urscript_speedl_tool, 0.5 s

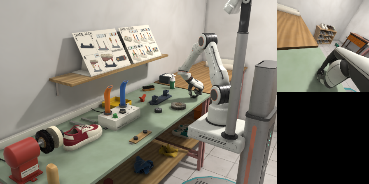R 475 738 2064, -2 97 25, 99 -3 17, 9, tips 22 45 176, 22 89 178, 9 62 99, -14 57 89, -30 57 80. Base. Camera 762, 0 32 95, 100 0 0

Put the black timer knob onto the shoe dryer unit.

speedl(in_tool([0.005, -0.002, -0.025, 0.00, 0.00, 0.00]), a=5)
rq_move(255)
set_thumb([0.000, 0.000, 0.000])
set_index([0.000, 0.000, 0.000])
set_middle([0.000, 0.000, -0.012])
set_ring([-0.001, 0.003, -0.012])
set_little([-0.002, 0.004, -0.008])
set_base([0.000, 0.000, 0.000])
